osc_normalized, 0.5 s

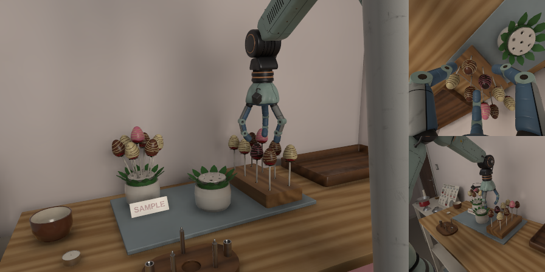R 499 -10 218, 1 1 -100, 95 33 1, 69, tips 0 -49 147, 35 20 147, -34 20 147. Base. Camera -235 445 415, 91 -35 -22, -37 -93 -5

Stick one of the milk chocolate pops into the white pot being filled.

[-0.027, -0.082, -0.069, 0.010, -0.006, 0.014, 0.27, 0.000, 0.075, 0.000, -0.001, -0.001, 0.001, 0.000, -0.002, 0.001, 0.000, 0.000, 0.000]
